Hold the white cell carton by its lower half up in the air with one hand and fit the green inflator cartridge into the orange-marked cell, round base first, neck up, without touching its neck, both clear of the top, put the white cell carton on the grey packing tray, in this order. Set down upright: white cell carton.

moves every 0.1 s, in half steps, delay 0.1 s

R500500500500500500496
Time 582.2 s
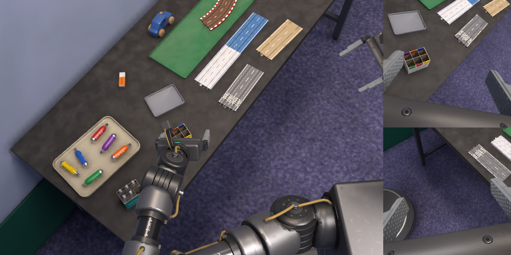C563 R603775429427567487463478590110e705745407 L482780386514564576599489491110e459725273

R497502500 L496502502500498500500
R494504500497502500486 L490506502499494499500
R489506500492506500500 L476514505500486497500
R482510502489510500488 L462524509498476496500
R476514502486512501500 L450534513498468496500
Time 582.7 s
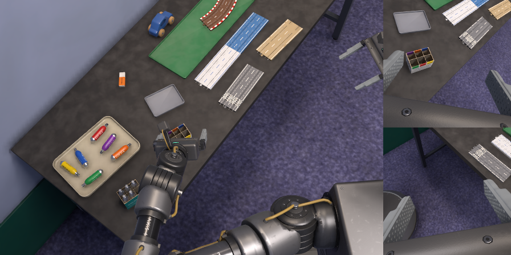C563 R601776429426566486467482593082e703746408 L478783387508564576599487501110e458726274

R473514502484512499487 L440540515497464494500
R473514502484512499500 L434542515497460494500
R473516502484512499487 L433542514497460494500
R473516502484512499500 L434542512498458493500
R473514502484512499488 L435542514498458493500
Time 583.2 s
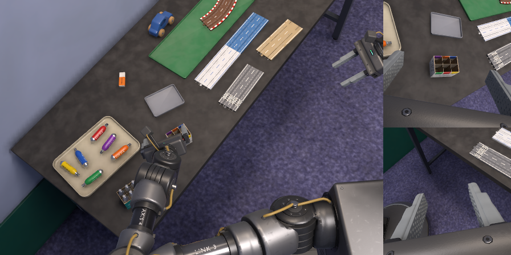C563 R594780429425565485477496597056e697750409 L461794391486566574592482534110e455729282

R475514504486512501500 L435542514497460494500
R476514502486512501496 L434542512497460494500
R480512504487510502500 L434544512495458493500
R486506501492508500500 L435542511497460494500
R492504500 L437542512497460494500
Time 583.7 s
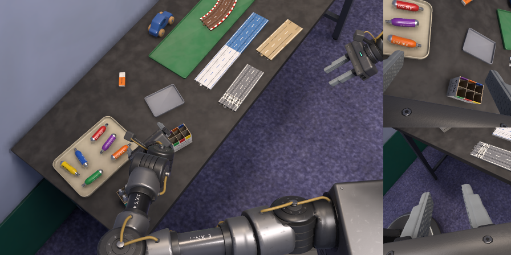C563 R588783430424563485486507599040e693753410 L444805394465569563573478565110e451734293

L437542510497458494500
L437542510497458494500
R503500500499500501500 L437542510497460494496
L441540508495460493500
L446536502495458493491
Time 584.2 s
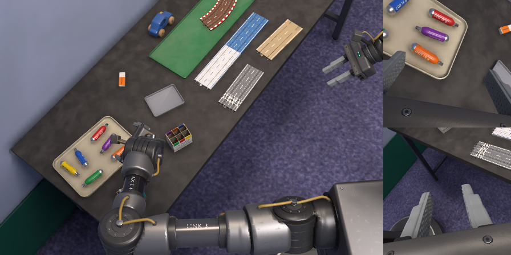C563 R588783430423562485486508599040e693754410 L428816397450574545544476587106e449743307

L455530496497458494500
L461524489497460494490
L470522483497460494500
L474518478497460494490
R500500500 L475516477497460494500
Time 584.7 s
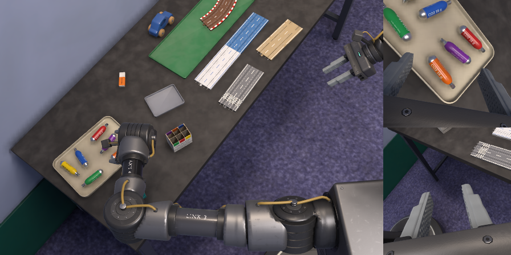C563 R588783430423562485486508599040e693754410 L418823394441578524509477597077e450751319

L475516477498458493489
L477518478498458493500
L477518478495460493490
L477518478495460493500e510512548
L478518477495460493490e512508549
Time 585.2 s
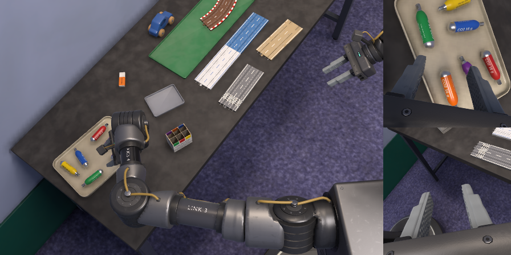C563 R588783430423562485486508599040e693754410 L412828388442582500472480594056e452756329

L478518477497460494500e512496549
L478518477497460494492e513492550
L478514480497462494500e515488552
L484514482497466494497e516496548
L488508486498474496500e514500540
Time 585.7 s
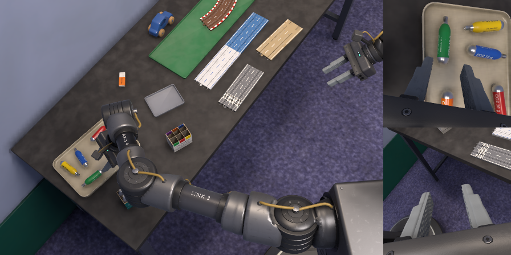C563 R588783430423562485486508599040e693754410 L407832382451585480442485580035e456755342

L491506489499482499500
L495502493499490499500
hold
L500500500500500500500
hold
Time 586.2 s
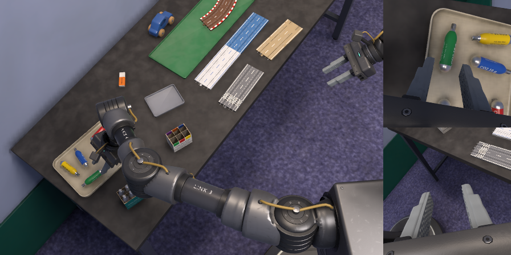C563 R588783430423562485486508599040e693754410 L405833381454585475435486574035e457755346

hold
L497506500
L493514499
L487526496
L483534495500502500500
L483536495
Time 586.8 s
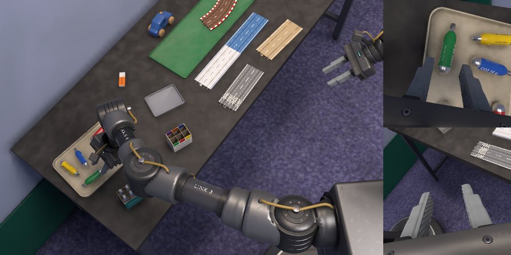C563 R588783430423562485486508599040e693754410 L403837380454585475435486575035e458758347

L487534496
L491530498
L494524497
L496516499
L499512499
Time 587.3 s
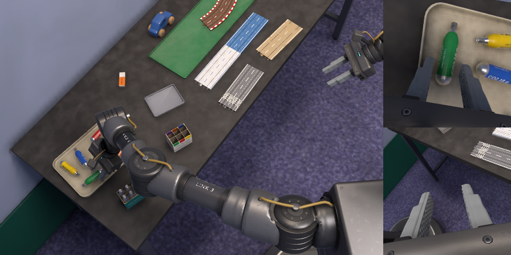C563 R588783430423562485486508599040e693754410 L400844380453585475435486575035e460761349

hold
hold
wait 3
L500500500500500500465
hold
hold
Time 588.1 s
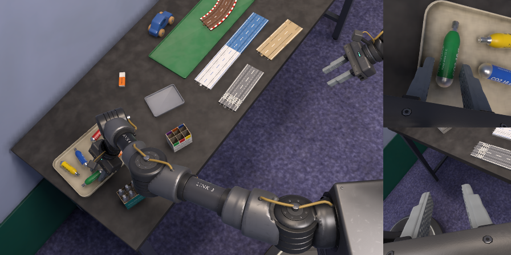C563 R588783430423562485486508599040e693754410 L400846380453585475435486575035e460762349

hold
hold
hold
R499500499499500499500 L501496499
R494502500497502500500 L501490499
R489506500494506500500 L500478500
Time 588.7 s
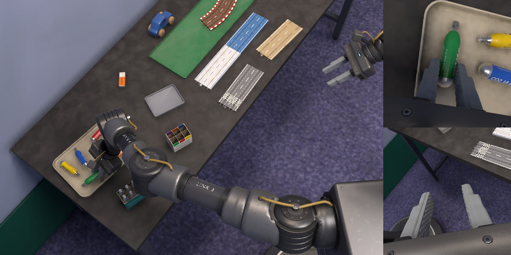C563 R587783430424563484486508599040e692754410 L400845380453585475435486575021e459761349

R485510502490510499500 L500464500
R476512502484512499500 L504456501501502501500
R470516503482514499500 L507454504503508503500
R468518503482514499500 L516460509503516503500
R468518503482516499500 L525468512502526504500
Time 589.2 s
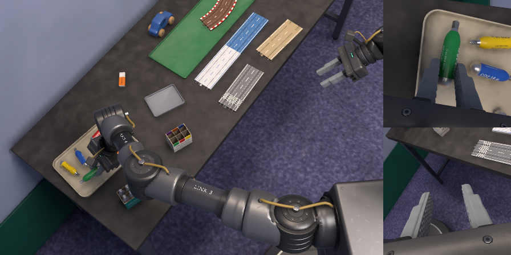C563 R582787431422561484496520598040e687757411 L401836380451585478439484577021e456756342

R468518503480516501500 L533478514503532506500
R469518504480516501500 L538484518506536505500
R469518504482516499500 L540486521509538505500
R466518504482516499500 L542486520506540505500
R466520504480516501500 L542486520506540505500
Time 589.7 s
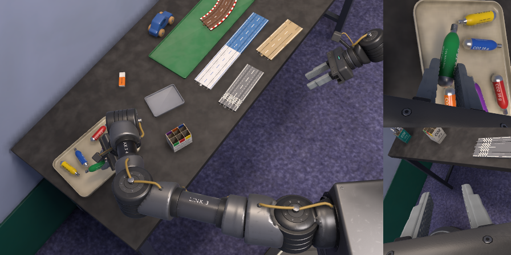C563 R573791432421559485509536593040e679762410 L410831385443582498465478591021e452752329

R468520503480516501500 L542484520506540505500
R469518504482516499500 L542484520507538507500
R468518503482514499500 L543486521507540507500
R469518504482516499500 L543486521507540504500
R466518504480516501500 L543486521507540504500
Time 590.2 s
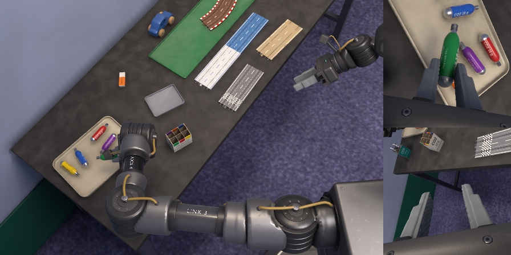C563 R565796433419556485521552583040e672767410 L421827390442579523500472596021e450749317

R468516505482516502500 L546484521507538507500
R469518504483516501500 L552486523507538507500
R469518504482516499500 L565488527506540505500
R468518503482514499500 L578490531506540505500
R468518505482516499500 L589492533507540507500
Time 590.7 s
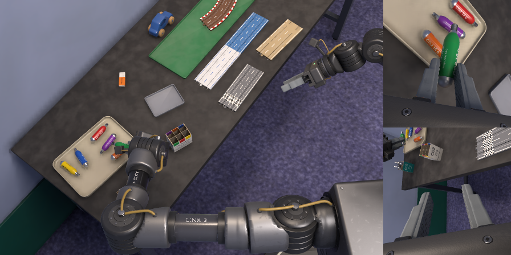C563 R556801434417554488532565569040e664771408 L435824396451574546534468588021e449746309

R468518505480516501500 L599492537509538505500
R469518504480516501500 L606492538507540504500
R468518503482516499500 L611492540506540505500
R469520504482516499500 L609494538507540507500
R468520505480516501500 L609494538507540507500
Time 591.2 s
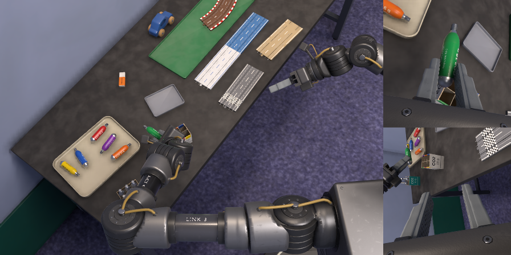C563 R548806435415552490540575552040e656774406 L461822406466568565564466569021e449748312

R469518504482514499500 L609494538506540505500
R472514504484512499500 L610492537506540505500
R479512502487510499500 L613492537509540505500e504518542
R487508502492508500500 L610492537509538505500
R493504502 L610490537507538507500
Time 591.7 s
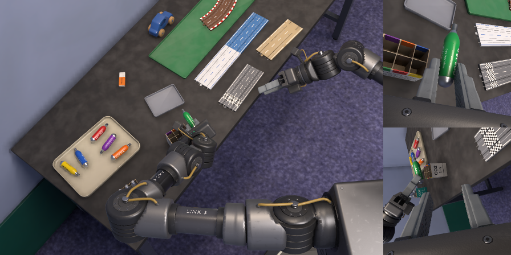C563 R541810436414551492545582536040e649776404 L489821415487563577585467541021e451753322

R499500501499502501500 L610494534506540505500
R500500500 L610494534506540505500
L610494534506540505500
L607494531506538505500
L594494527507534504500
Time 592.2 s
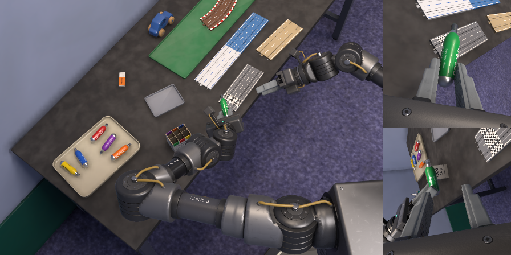C563 R540810436414550492545582534040e649776403 L518819424512559580595471507021e455760337

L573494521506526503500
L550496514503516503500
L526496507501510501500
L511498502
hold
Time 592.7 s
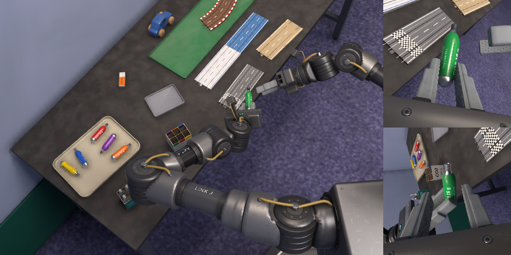C563 R540810436414550492545582534040e649776403 L532818429524556579596473490021e458763344

hold
hold
R494504500494502500500
R489512500489504500500
R477520498483506501500
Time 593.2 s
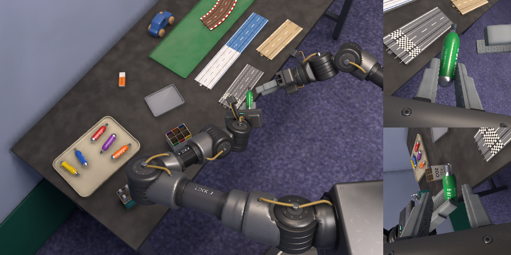C563 R539811436414550491545584530040e647776403 L532818429525556579596473490021e458763344

R469524498482506502495
R467522500487504502500
R472518498494502500493
R479512497
R486508498
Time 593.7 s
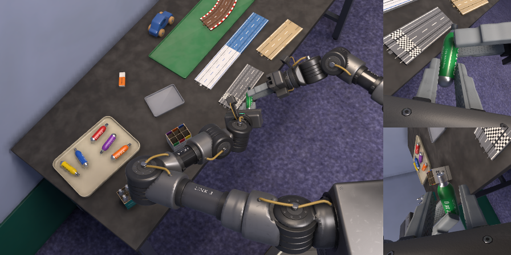C563 R532817436413548489545587521033e636773399 L532818429525556579596473490021e458763344

hold
hold
hold
R501498501500500500467
hold
hold
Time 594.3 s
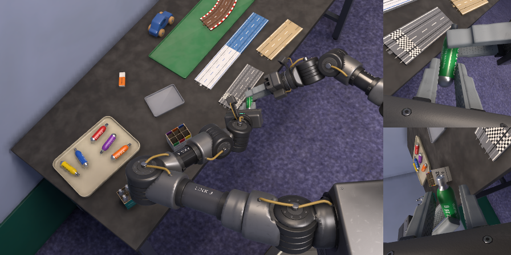C563 R531817436413548489546586521022e634773399 L532818429525556579596473490021e458763344

hold
L500498500501500501513
hold
hold
hold
hold
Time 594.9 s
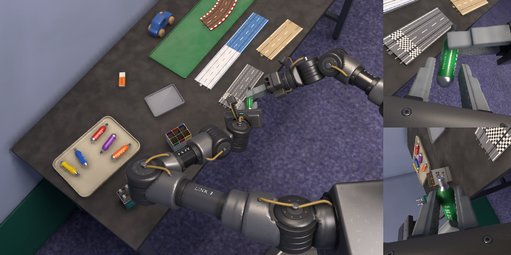C563 R531817436413548489546586521021e634773399 L532818429524556579596473489034e458763344

L500496494
L497492486
L492484476500498500500
L486482468499496501500
R501496499503500500500 L476484464502490504500
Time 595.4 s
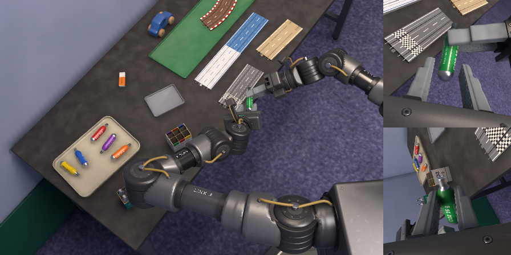C563 R531817436413548489546586521021e634773399 L530815424523556579596474491034e456761340

R503494500507500501500 L466494466502484507500
R506488503516498501500 L458506472502476510500
R510480504523494502500 L457512479503472514504
R512476505528494502500 L451518479503470514500
R512476505530494503500 L451520479503472511510
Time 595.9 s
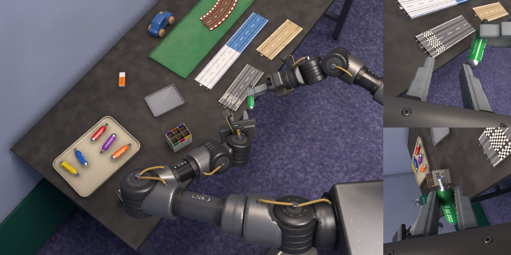C563 R533813437413549494544582535021e641775401 L520817417502555583598482510038e454763334

R510478504527494503500 L451520479502478510500e503544473
R509480502521496503500 L455518480503482508506e509550476
R509484502519496504500 L457514485503484508500e512556478
R507486504517496502500 L457516485502486507511
R507482504518496501500 L453516483503486508500
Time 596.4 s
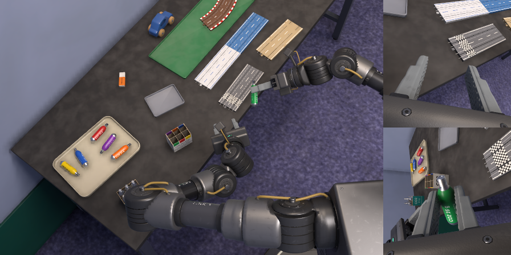C563 R535809438412548501541575553021e648777403 L509822412485554583596489525062e456775328

R507480504521496501500 L445520479503484508513
R510480504526496502500 L438524475503482508500
R510478504526496502500 L434524474505480510516e517550461
R512476505528494502500 L427530470505478510500e519550450
R512474505530494503500 L422532466503476511513e515542446
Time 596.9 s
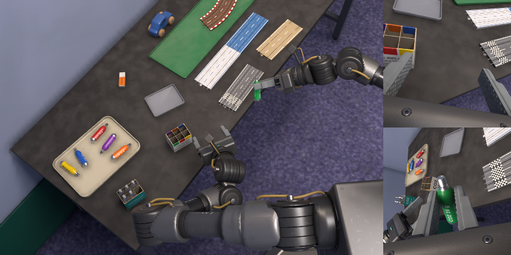C563 R537803439411546508538561569021e653776405 L493828405468551580592495540091e460788319

R510476504528494502500 L427530467505478510500e514532450
R510478504524496503500 L438524473503482508504e511524456
R507484504517498502500 L454518482502486507500e510520466
R506490503511498502500 L470510488502490504500e509514478
R501494501506498500500 L486504495
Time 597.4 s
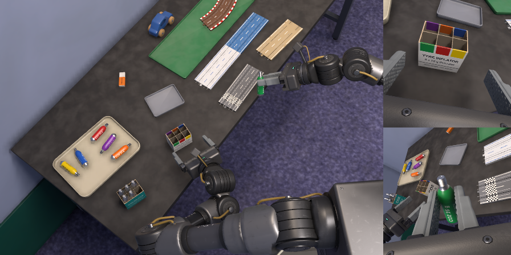C563 R539799440410542513534548581021e658776406 L479834399454547575585500552106e462792309

L494502497501498501500
R499498499500500500500
hold
hold
R503500500
L501500501
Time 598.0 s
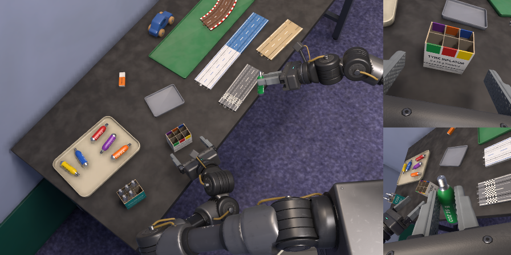C563 R539798440410542513534547582021e658775406 L478834398453547575585500553106e463793308

L499506504
L496514507500500500494
L492526514e496496502
L489536520500502500489e497496503
L487538523
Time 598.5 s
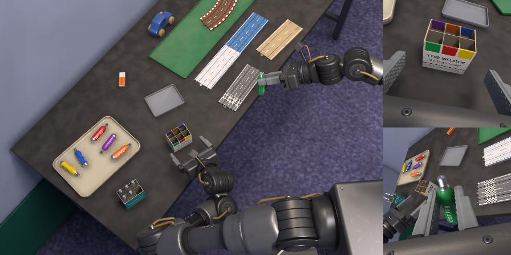C563 R539799440410542513534547582021e658776406 L477838401453547575585500553098e462793309

L485536522499500499495
L487526520
L489520517
L492512514
L495508509
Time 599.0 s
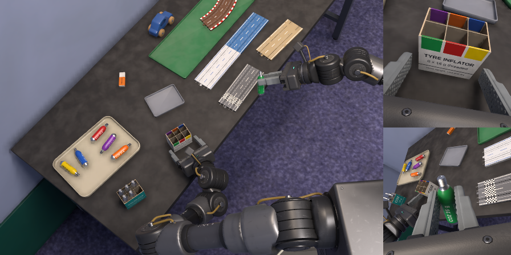C563 R539799440410542513534547582021e658776406 L474846406453547575585500553090e462792311

hold
L500500500500500500497
L501498499500500500497
hold
hold
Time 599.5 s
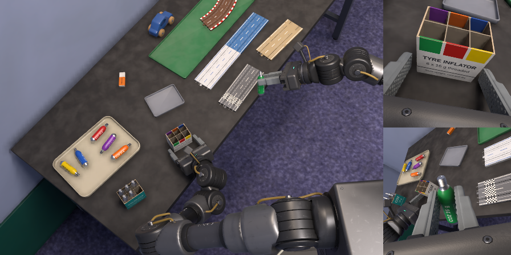C563 R539799440410542513534547582021e658776406 L473846407454547575585500553087e462792311

L500500500
hold
hold
L500498500500500500483
hold
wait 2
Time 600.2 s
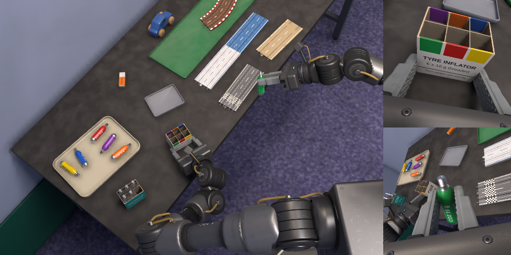C563 R539799440410542513534547582021e658776406 L473846407454547575585500553073e462792311

hold
R496498499503500500500 L501494501500500500496
R492496500507498501500 L503486500
R483492501514498502500 L506472503501502501500
R477490501520498502500 L510462507501506501500
R472486501524496503500 L528456517500512500500
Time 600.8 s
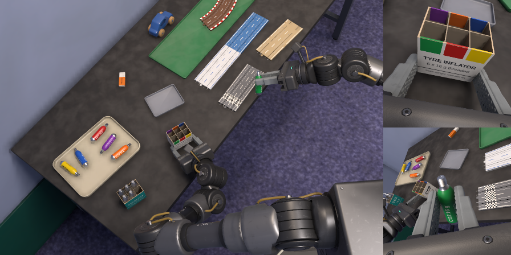C563 R536797440410540515532540586021e656775406 L474841408455547576586500551073e461790312

R470486503526496502500 L548456531500520500500
R472486501524496503500 L571460544503530500500
R473488502524496503500 L587466553503536500500
R472488501526496505500 L597470557503540500500
R469486501526496505500 L601470558503542500500
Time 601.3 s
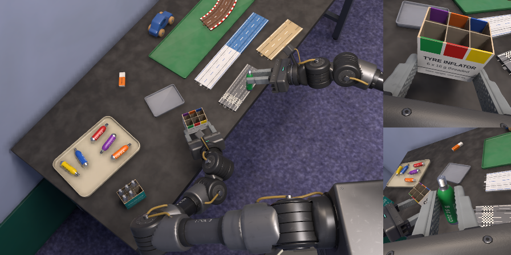C563 R528794440408534520528520594021e651774405 L492832419475545586596500528073e459787317

R470486503524496503500 L603470557501544499500
R472486501524496503500 L598472556501542499500
R472486501524496503500 L590474550501540499500
R476488502523496502500 L580476544501534499500
R480490501517498502500 L559482530500524500500
